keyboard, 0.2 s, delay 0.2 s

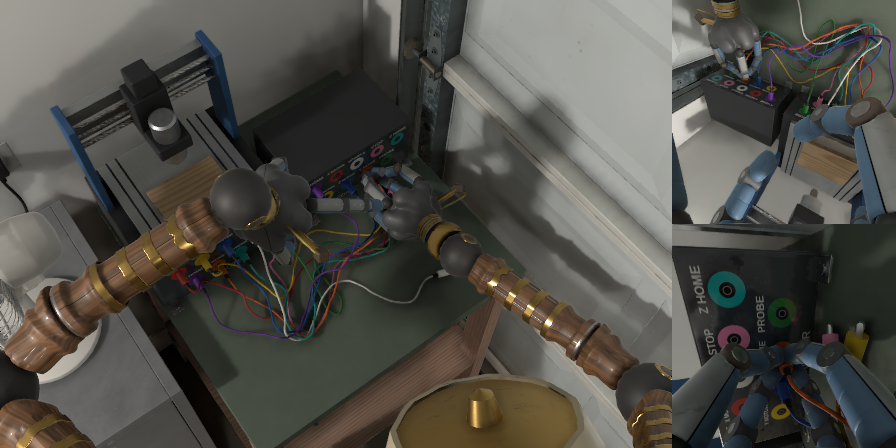R 39 1435 937, -55 27 79, -46 69 -55, 7, tips 0 -11 179, 13 -2 178, 1 16 179, -14 0 178. L -112 1155 689, 15 88 45, 5 44 -89, 32, tips 0 26 163, 146 0 158, 0 -26 163, -146 0 157. Base. Camera 2301, -3 87 50, 100 3 0

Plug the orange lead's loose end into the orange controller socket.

R> x7
